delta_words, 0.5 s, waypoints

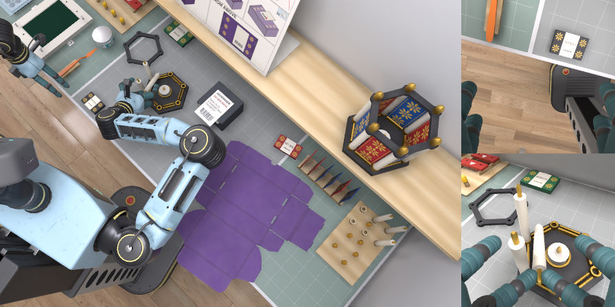R -284 1033 520, 22 58 78, 96 0 -27, 68, tips 19 -42 131, 19 42 131, -19 10 128, -19 -8 129. L -573 964 517, 0 100 0, 87 0 -50, 112, tips 19 66 131, 19 -66 131, -19 -66 131, -19 66 131. Base. Camera 1154, 0 96 28, 100 0 0

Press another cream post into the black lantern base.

R right 12 up 39 away 12 tipaway 0 close 1t500500500i500500499m500495498r500506497 L tipaway 0 B500500500
